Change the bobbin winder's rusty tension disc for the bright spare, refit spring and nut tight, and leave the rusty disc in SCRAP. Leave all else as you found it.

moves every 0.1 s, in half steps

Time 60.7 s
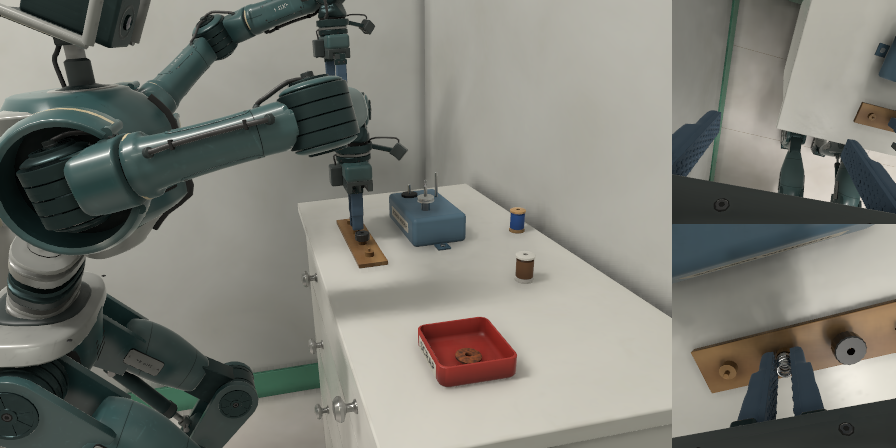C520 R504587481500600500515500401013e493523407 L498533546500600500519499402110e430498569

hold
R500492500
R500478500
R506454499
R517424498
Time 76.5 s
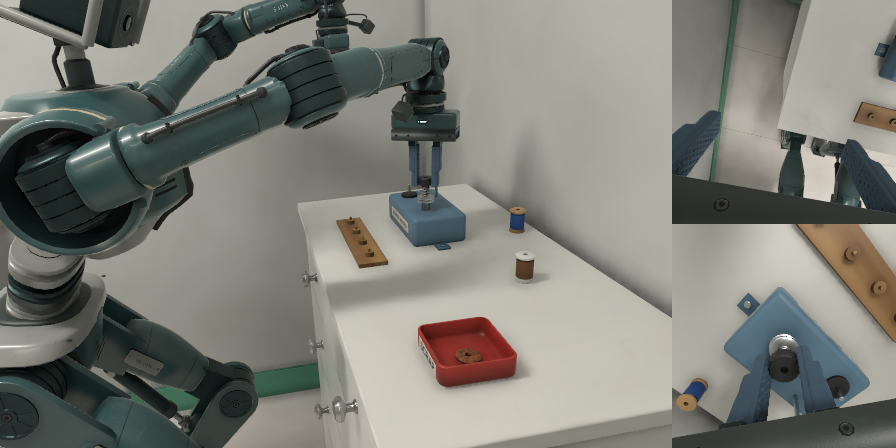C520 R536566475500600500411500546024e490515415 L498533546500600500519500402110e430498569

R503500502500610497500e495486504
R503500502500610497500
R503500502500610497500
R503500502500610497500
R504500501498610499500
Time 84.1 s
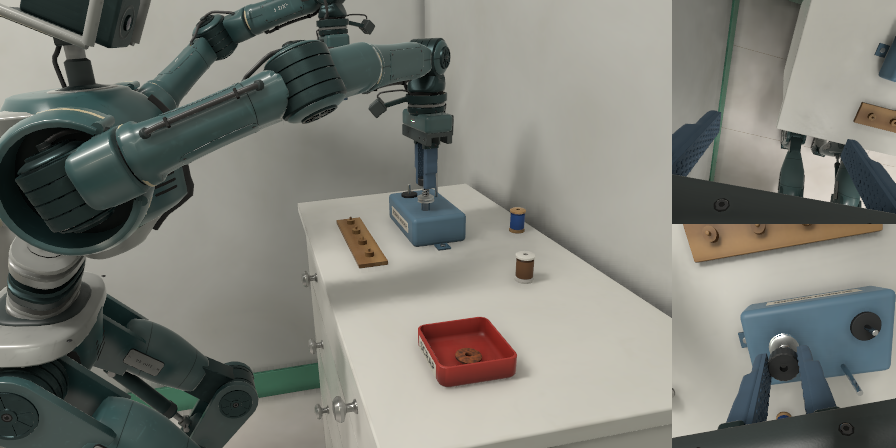C520 R536566475499600501486499599025e489513416 L498533546500600500519500402110e430498569

R500498500497608498500
R500498500498608499500
R500498500498610499500
R502498501498610499500
R500498503498610499500
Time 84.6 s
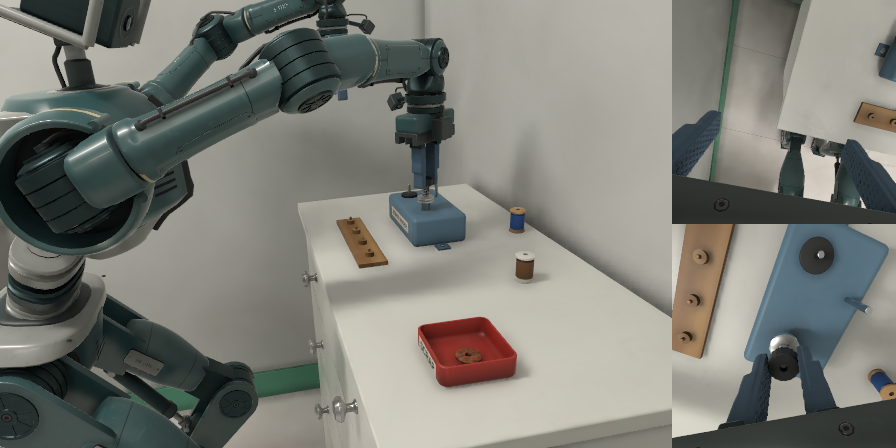C520 R536566475500600500571500570025e488510416 L498533546500600500519500402110e430498569

R500498503500610500500
R500498503500610500500
R502498501500608500500
R502498501500602500500e491486511
R502498501500562500500
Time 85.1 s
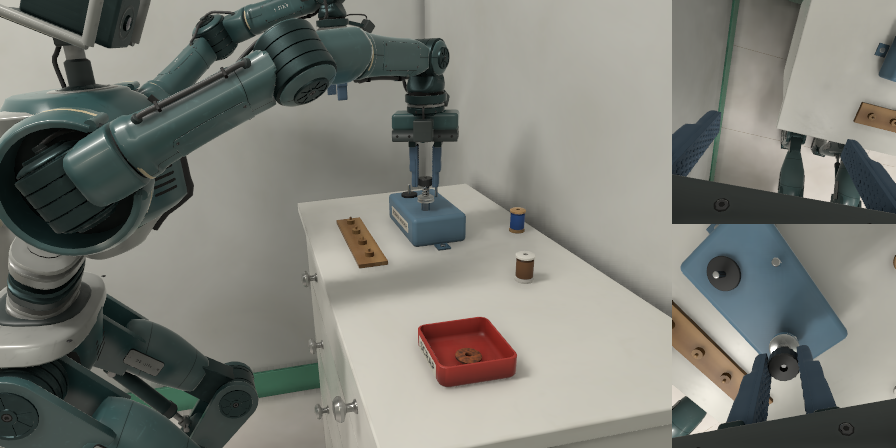C520 R536566475500600500596500474025e486507418 L498533546500600500519500402110e430498569

R502498501500522500500
hold
hold
R502498501500452500510
R502498501500406500507
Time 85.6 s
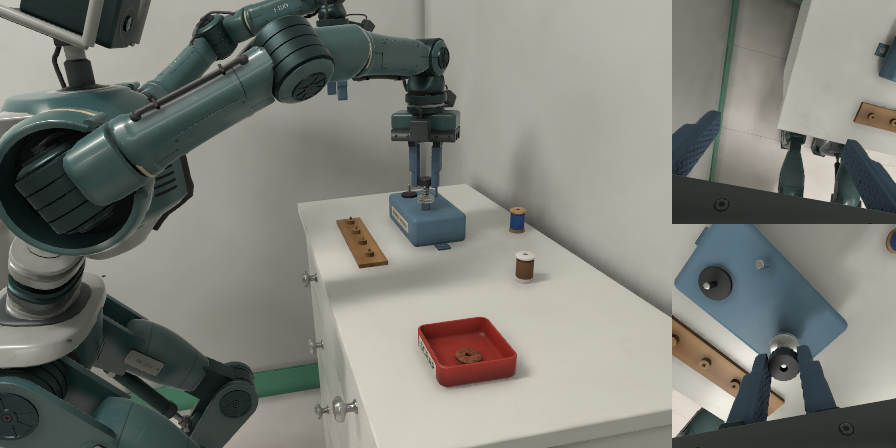C520 R536566475500600500592500460025e486507418 L498533546500600500519500402110e430498569

R502498501500390500500
R500502500502388501500
R500502500502390501500
R500502500500390500500
R500500500500390500500
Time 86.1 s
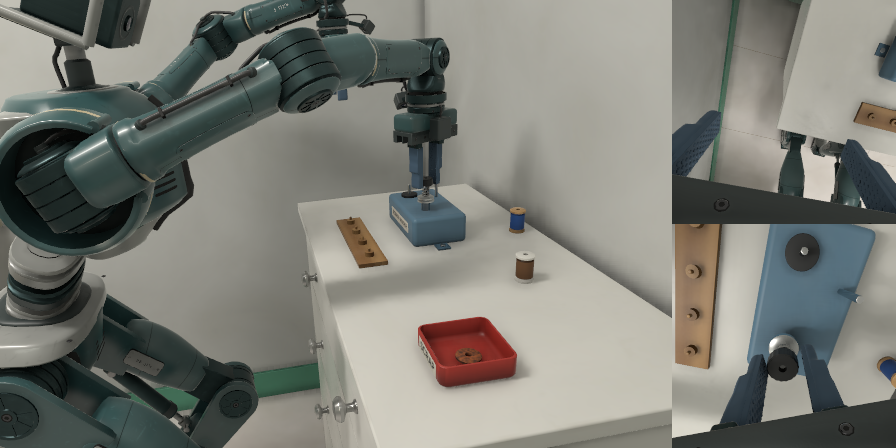C520 R536566475500600500574500567032e488511417 L498533546500600500519499402110e430498569

R500500500502392501500
R500500500502390501500
R500500500500392500500
R500500500500390500500
R500500500500390500500
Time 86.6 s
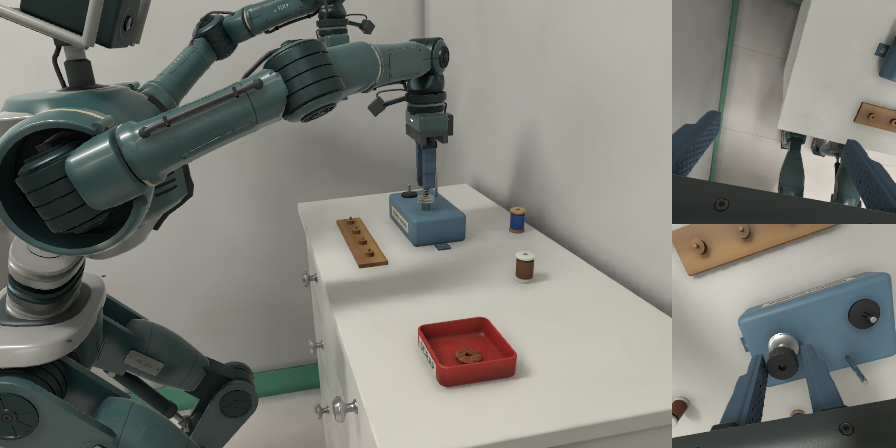C520 R536566475500600500490500600032e489514416 L498533546500600500519499402110e430498569

R500500500502390501500
R500500500502390501500e501502498
R501500498500392500500
R500500500500392500500
R500502500502392501500
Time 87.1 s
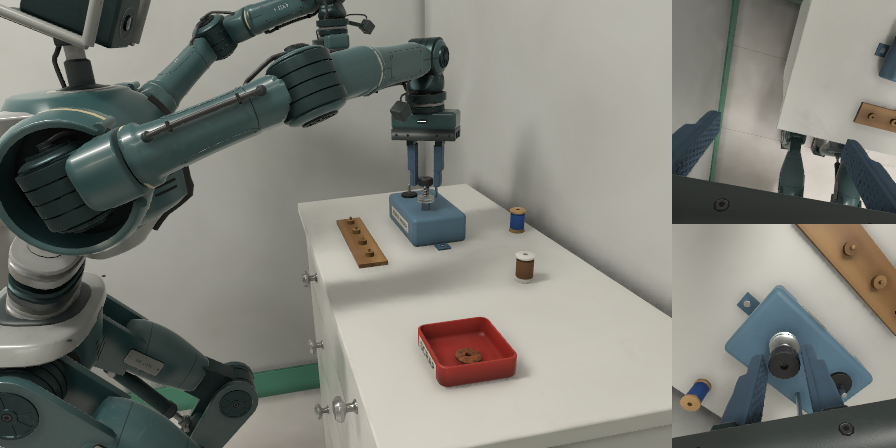C520 R536566475500600500409500540032e490515415 L498533546500600500519499402110e430498569

R500500500502392501500
R500500500500390500500
R500500500500392500500
R500500500500390503500
R500500500500390503500
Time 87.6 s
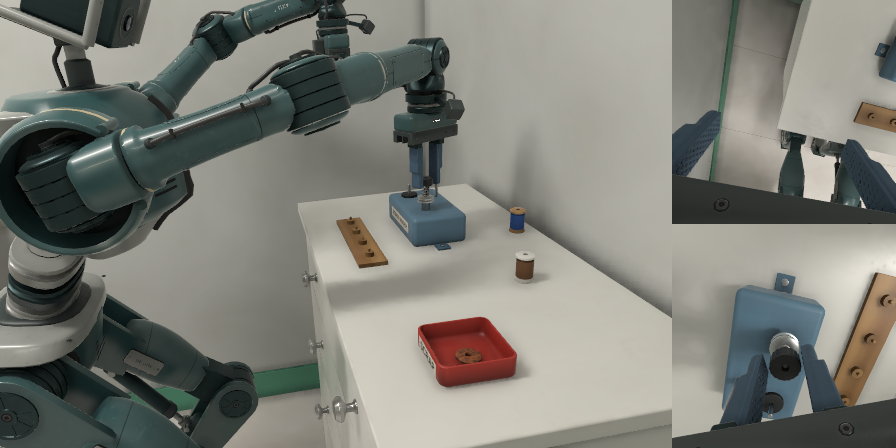C520 R536566475500600500426500433032e491518415 L498533546500600500519499402110e430498569

R499500502500392500500
R500500500500390500500
R498500499502392501500
R500502500502392501500
R500500500500390500500
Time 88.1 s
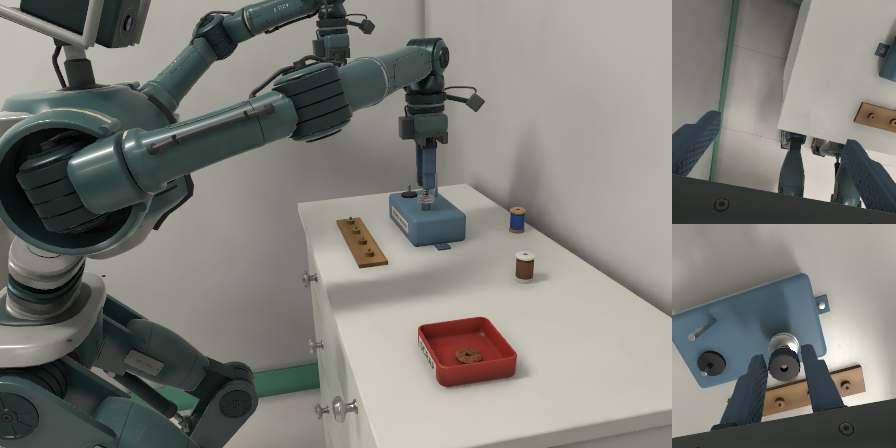C520 R536566475500600500520500402032e492520414 L498533546500600500519499402110e430498569

R500500500500398500500e500498500
R500500500500438500500
hold
hold
R500500500500500500500
hold
